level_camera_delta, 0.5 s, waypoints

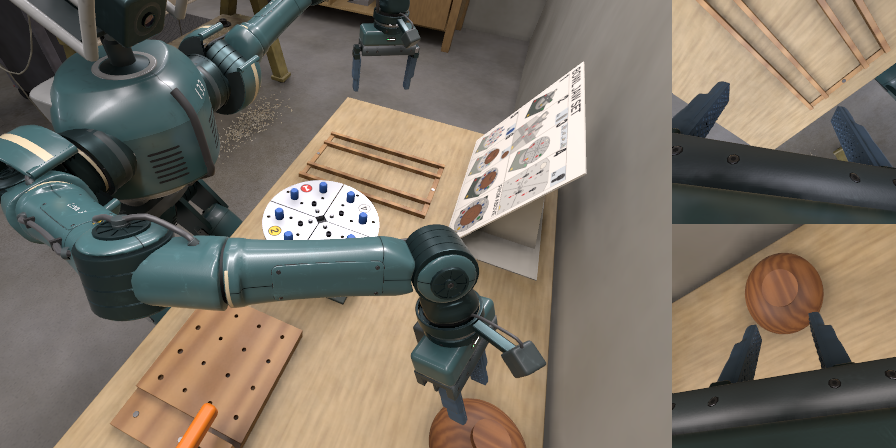R 188 481 155, 35 89 -30, -63 -1 -77, 50. L 122 414 796, 1 100 1, -99 1 -15, 106. Base. Camera 617, 4 75 67, 100 -5 0

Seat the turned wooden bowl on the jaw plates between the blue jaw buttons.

R528522474494468489500 L500500500 B500500500
